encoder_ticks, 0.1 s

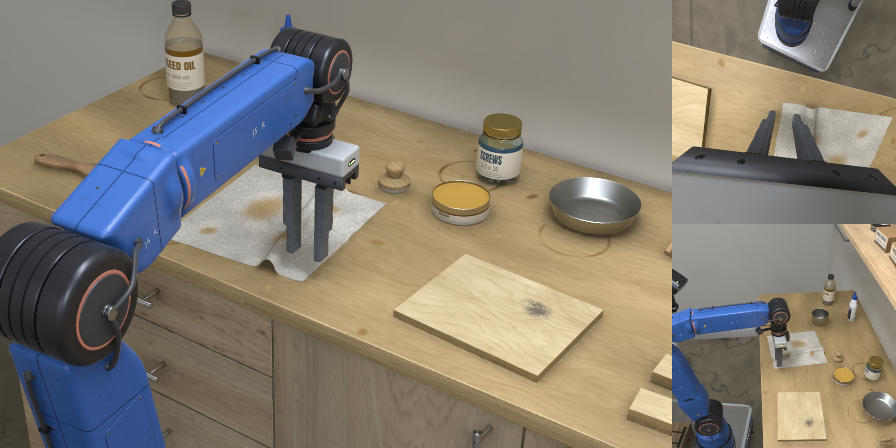R joints -15 -16 105 0 92 0, 623 22 48, -1 0 -100, -26 97 0, 32. Camera -310 -912 895, 62 59 -52, 69 -72 2
1881,1861,3238,2049,3100,2045,32

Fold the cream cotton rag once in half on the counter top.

1879,1859,3265,2050,3075,2033,25
